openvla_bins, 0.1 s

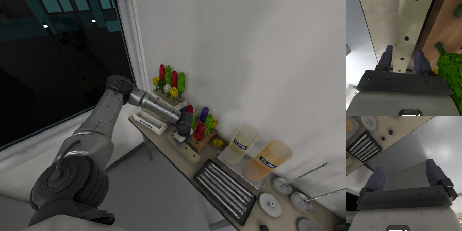R 439 285 134, 0 71 71, 41 65 -64, 94. L 54 154 721, 0 71 71, 75 -46 47, 51. Base. Head 66 45. Camera 697, 0 -71 -71

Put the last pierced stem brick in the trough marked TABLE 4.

128 128 128 128 128 128 255 128 132 132 128 128 128 31 128 128 128 128 128
